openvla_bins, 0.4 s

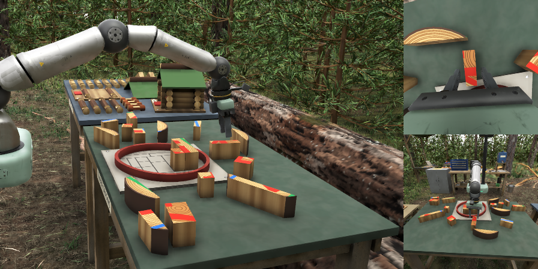R 84 -11 1489, 12 94 32, 26 28 -93, 50. Base. Camera 497, 4 -96 -28

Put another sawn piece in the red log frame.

127 147 134 128 130 128 115 128 128 128
